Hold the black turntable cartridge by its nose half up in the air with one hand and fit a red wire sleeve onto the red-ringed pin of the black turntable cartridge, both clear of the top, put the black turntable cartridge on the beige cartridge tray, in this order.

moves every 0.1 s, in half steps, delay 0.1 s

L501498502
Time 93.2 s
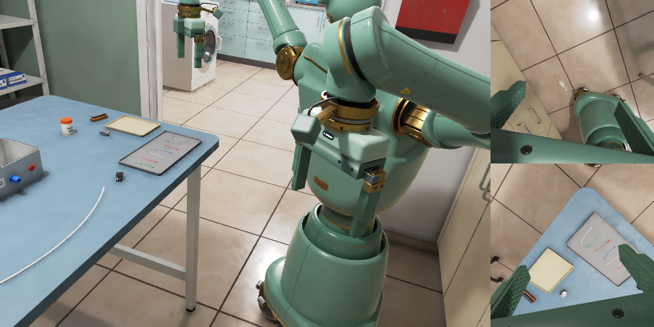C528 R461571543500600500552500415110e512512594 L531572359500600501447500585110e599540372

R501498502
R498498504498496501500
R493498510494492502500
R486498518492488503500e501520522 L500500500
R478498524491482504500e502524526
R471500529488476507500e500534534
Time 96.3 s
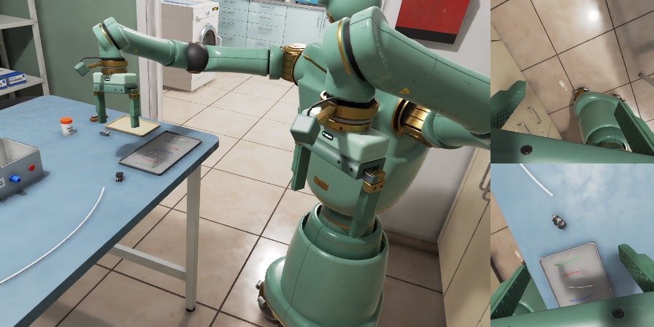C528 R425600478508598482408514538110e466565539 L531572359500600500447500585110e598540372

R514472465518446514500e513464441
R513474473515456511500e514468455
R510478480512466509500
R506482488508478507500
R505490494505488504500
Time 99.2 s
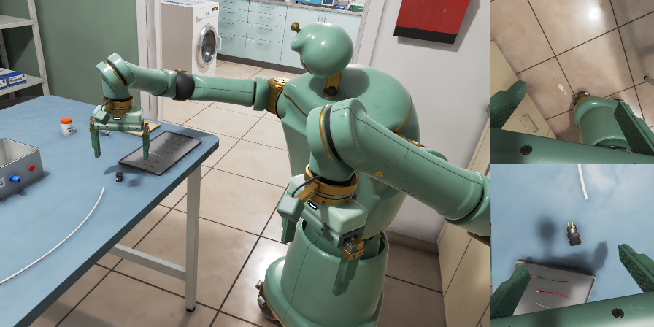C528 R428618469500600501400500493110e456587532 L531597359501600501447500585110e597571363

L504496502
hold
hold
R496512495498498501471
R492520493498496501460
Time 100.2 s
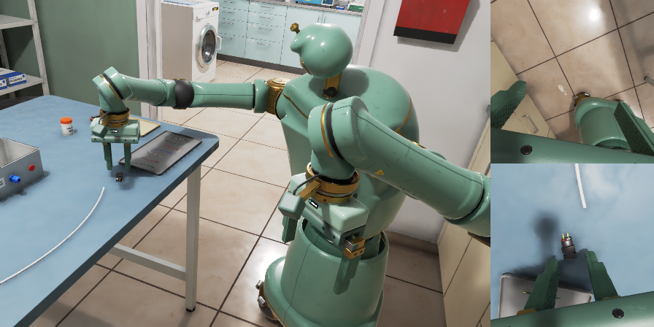C528 R426628467500600500401500490034e456594530 L531597359500600500447500585110e597571363

R500520500
R501514502
R501512502498500501497
R501508502500500500497
R501502502500500500500
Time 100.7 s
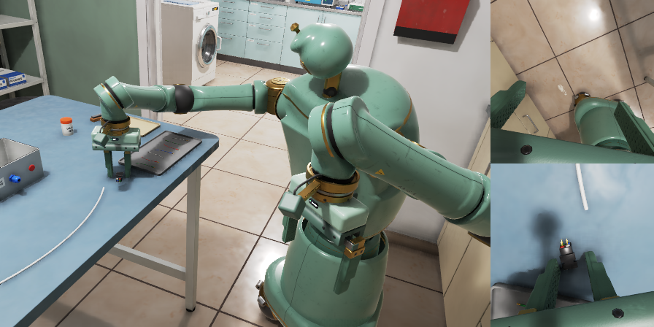C528 R426632468500600500401500490031e456597530 L531597359500600500447500585110e597571363

hold
hold
R500498500
hold
hold
hold
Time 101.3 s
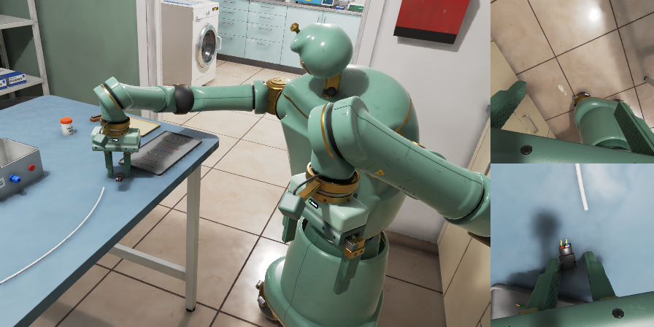C528 R426632467500600500401500490031e456597530 L531597359500600500447500585110e597571363

R501498502500500500469
hold
hold
hold
hold
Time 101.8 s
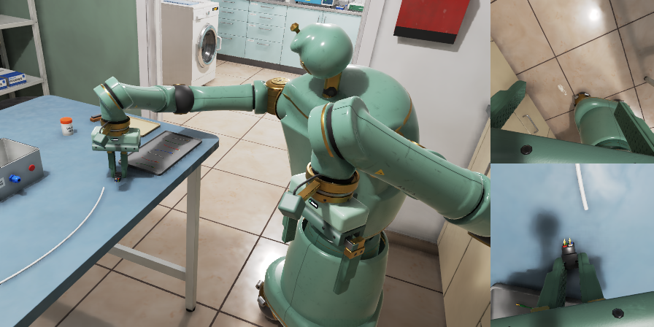C528 R426632468500600500401500490016e456597530 L531597359500600500447500585110e597571363

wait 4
R501494502
R501488502
R502482499
R502474499
R501466502
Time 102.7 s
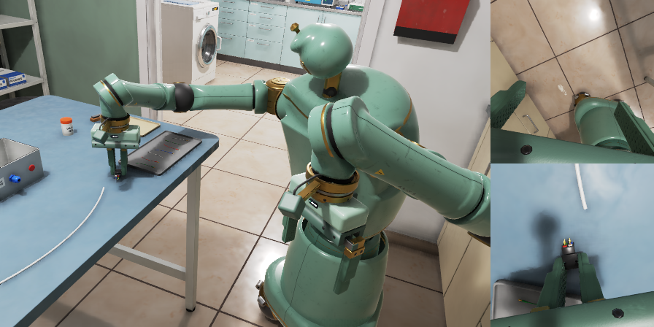C528 R426628467500600500401500490016e456595530 L531597359500600500447500585110e597571363

R501456502
R501450502
R503454500
R501466502
R501478502
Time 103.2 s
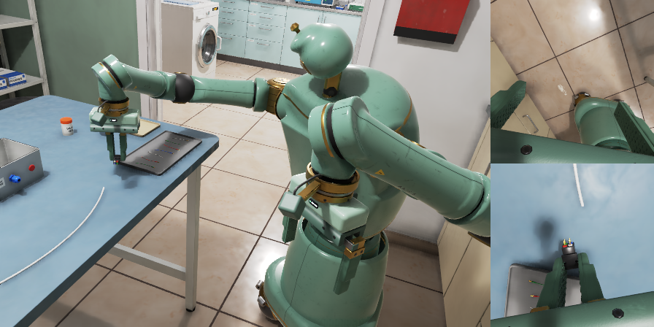C528 R426617467500600500401500490016e457587529 L531597359500600500447500585110e597571363

hold
hold
hold
R501496504499504498500 L496498511500516500500
R504492509495508496500 L490500520500536500493
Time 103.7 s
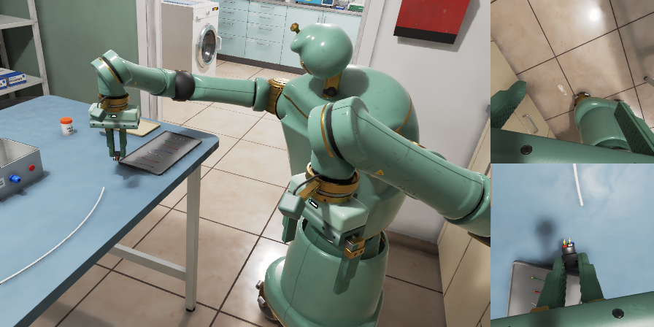C528 R426616468500600499400500491016e457586529 L531597359500600500451500587110e597571363

R505488516491512494500 L481500531500560500500
R508484521488516494500 L475502541500578500490
R508482524487520492500 L472502546500588500500
R508482524487520489500 L470502547500592500495
R509482523487520489500 L470502547500592500500
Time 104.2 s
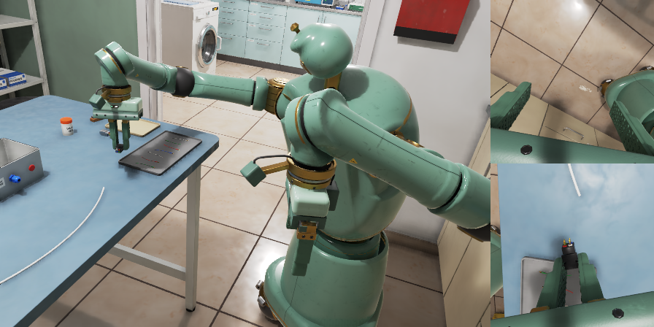C528 R427612473506599489400506506016e456585539 L524597370501600500520500598093e591568364

R509482523487520492500 L470502547500590500495
R508482524487520492500 L471502549500590500500
R506484525487520489500 L471502549500592500495
R508484524487520489500 L472504546500592500500
R508484524486520491500 L472502546500590500495
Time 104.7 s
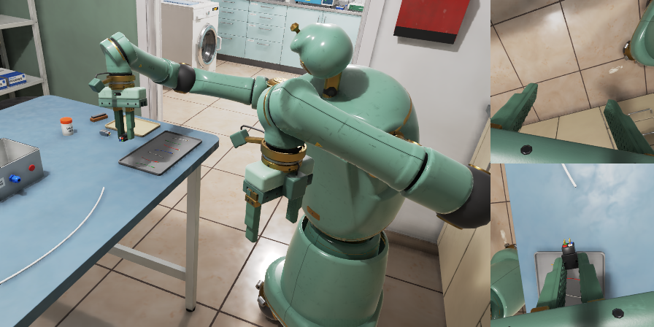C528 R429608479510596475404516523016e456586550 L516599382501600500587499549083e583565367

R508482524486520491500 L470502547500590500500
R506482525486520491500 L470502547500590500495
R506484525486520491500 L470504547501590502500
R506486525486520491500 L472502546501592502495
R506484525487522489500 L470502547500592500500
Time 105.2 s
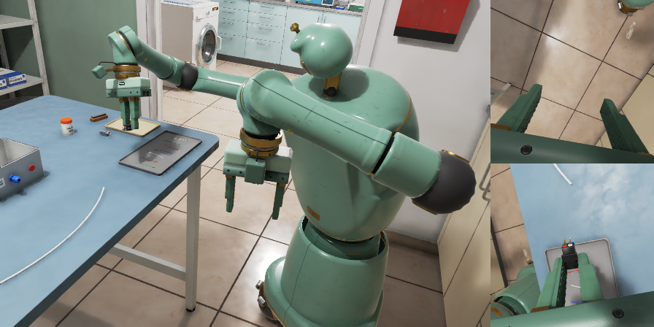C528 R431604486511591459413529540016e458588562 L507600396500600499591500459068e573562371

R508484524487522489500 L470502547500592500495
R507486522486520491500 L470502547500590500500
R505488524486520491500 L472502546500592500495
R506486525486520491500 L472502546500590500500
R506488525486522491500 L470502547500590500495
